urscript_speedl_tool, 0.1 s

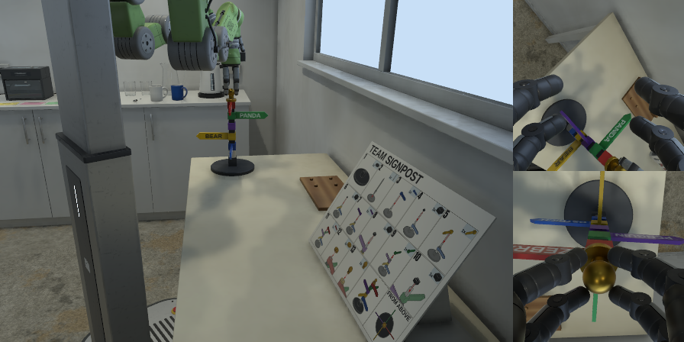R -92 235 1490, 0 100 0, -9 0 100, 15, tips 18 -16 147, 18 15 147, -18 16 147, -18 -16 147. L -91 129 1733, 57 81 -15, 67 -56 -48, 55, tips 18 36 146, 18 -36 146, -18 -36 147, -18 36 146. Base. Camera 538, 0 34 94, 100 0 0

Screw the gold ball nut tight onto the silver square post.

speedl(in_tool([0.000, 0.000, 0.000, 0.01, 0.00, -2.01]), a=5) # right
rq_move(225) # right
set_thumb([0.000, 0.000, 0.000]) # right
set_index([0.000, 0.000, 0.000]) # right
set_middle([0.000, 0.000, 0.000]) # right
set_ring([0.000, 0.000, 0.000]) # right
speedl(in_tool([0.000, 0.000, 0.000, 0.00, 0.00, 0.00]), a=5) # left
rq_move(142) # left
set_thumb([0.000, 0.000, 0.000]) # left
set_index([0.000, 0.000, 0.000]) # left
set_middle([0.000, 0.000, 0.000]) # left
set_ring([0.000, 0.000, 0.000]) # left
set_base([0.000, 0.000, 0.00])
